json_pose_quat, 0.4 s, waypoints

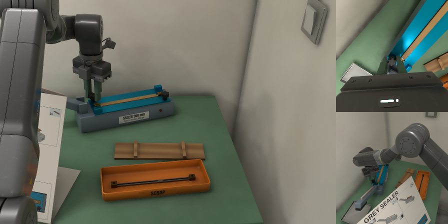R 707 215 85, -1 0 -100, -10 -99 0, 24. Base. Camera -238 -389 780, 78 29 -56, 38 -92 5
{"arm": {"position": [0.707, 0.215, 0.085], "rotation": [0.001, -0.999, 0.052, 0.003], "gripper": 0.024}, "base": [0.000, 0.000, 0.000]}

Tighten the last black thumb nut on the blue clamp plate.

{"arm": {"position": [0.707, 0.216, 0.085], "rotation": [-0.001, -0.956, 0.294, 0.002], "gripper": 0.000}}
